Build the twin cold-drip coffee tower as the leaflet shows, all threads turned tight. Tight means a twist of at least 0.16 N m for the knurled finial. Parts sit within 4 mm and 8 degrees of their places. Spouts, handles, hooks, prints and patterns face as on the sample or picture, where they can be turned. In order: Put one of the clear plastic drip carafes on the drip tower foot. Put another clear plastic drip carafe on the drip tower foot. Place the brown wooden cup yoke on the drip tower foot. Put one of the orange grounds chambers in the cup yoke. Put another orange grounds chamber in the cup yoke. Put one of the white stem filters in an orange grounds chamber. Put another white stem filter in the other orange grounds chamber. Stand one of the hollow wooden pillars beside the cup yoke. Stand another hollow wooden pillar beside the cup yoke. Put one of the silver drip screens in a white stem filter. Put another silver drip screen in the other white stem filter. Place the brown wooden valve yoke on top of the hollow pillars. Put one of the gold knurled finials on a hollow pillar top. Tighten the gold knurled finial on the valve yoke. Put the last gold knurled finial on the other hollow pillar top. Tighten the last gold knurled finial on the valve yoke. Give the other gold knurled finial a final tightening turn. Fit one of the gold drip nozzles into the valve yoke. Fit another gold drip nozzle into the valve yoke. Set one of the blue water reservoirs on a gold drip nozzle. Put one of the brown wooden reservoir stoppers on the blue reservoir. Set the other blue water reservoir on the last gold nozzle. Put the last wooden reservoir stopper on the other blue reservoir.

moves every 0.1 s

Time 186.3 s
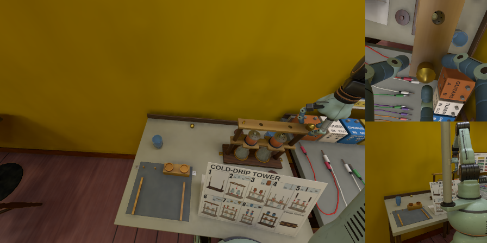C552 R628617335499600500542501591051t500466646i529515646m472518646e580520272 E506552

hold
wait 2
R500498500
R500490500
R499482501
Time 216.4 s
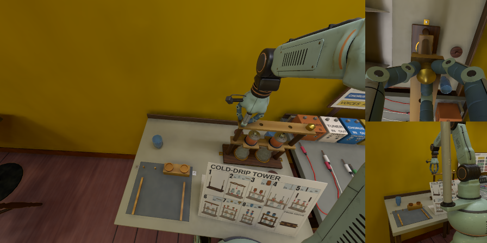C552 R565617342500600500561500580018t500484646i515508646m485510646e558513266 E506552

R501499500500554500500i463483470m534478469
R501499500500554500500
R501499499500555500500
R501499499500555500500
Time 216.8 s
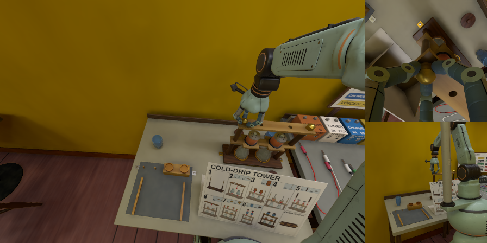C552 R565617342500600500600500509018t500484646i515508646m485509646e558513266 E506552

R501499499500555500500
R501499499500555500500
R501499499500555500500
R500499499500556500500
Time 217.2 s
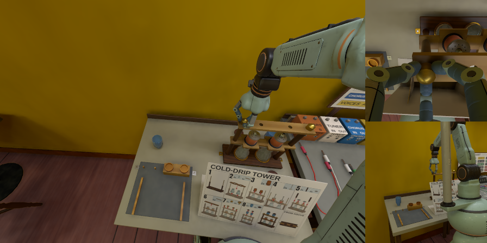C552 R565617342500600499580500440018t500484646i514508646m485509646e558513266 E506552

R500499498500556500500
R500499499500555500500
R500499499500542500500
R499499499500520500500
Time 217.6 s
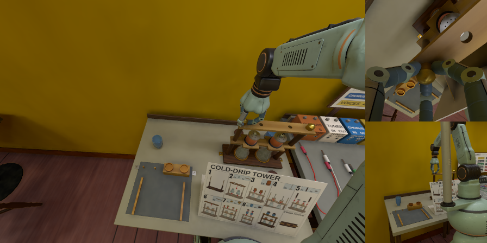C552 R565617342500600499513500401018t500484646i514508646m484509646e558513266 E506552

R499499499
R499499499500500500500
hold
Rt500515492i479490488m520487487
Rt500501500i499500500m501500500
Rt500498500i502501500m498501500
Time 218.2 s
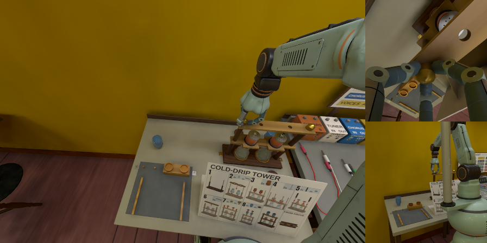C552 R565617342500600500512500401020t500483646i515509646m484509646e558513266 E506552

Rt500496500i503502500m497502500
Rt500495500i504503500m496503500
Rt500494500i505503500m496503500
Rt500496500m497502500
